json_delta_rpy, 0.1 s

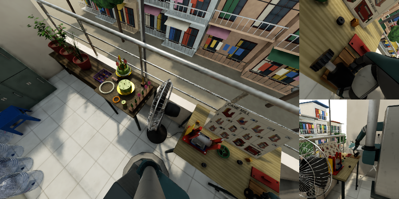R 607 411 60, 18 -44 -88, 17 90 -41, 45, tips 17 18 124, 22 76 125, 4 79 126. Base. Head 125 61. Camera -96 228 895, -28 40 -87, 82 57 0

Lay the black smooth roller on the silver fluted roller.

{"arm": {"position": {"x": -12.3, "y": 3.6, "z": 12.9}, "rotation": {"roll": 0.9, "pitch": -0.6, "yaw": -0.2}, "grip": 0.32}}
